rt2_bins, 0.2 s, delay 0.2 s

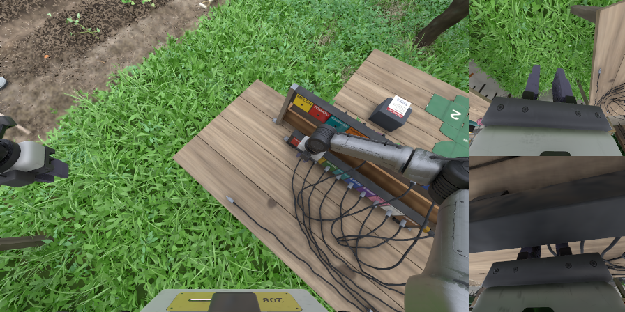R 486 -306 45, 0 0 -100, -66 -75 0, 25. L 330 450 333, 0 0 -100, 34 -94 0, 25. Base. Head 0 69. Camera 216 0 740, 36 0 -93, 0 -100 0

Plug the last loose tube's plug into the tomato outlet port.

0 109 148 150 128 128 134 186 128 128 128 128 128 128 187 128 128 128 128 128
